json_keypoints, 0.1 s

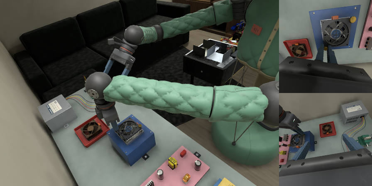R 950 -53 227, 71 28 -64, 37 -93 0, 108. L 1011 146 134, 0 0 -100, -2 100 0, 12. Camera 991 620 670, -16 -74 -65, -93 34 -15
{"right": {"points": [864.5, -86.8, 303.6, 926.2, 6.9, 226.6, 973.6, -112.2, 226.4]}, "left": {"points": [1011.2, 145.8, 253.7, 1010.6, 161.8, 133.7, 1011.2, 129.6, 133.7]}}

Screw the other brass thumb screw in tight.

{"right": {"points": [864.5, -86.8, 303.6, 926.2, 6.8, 226.6, 973.6, -112.3, 226.4]}, "left": {"points": [1011.3, 145.5, 254.0, 1018.0, 165.4, 134.0, 1003.7, 125.7, 134.0]}}
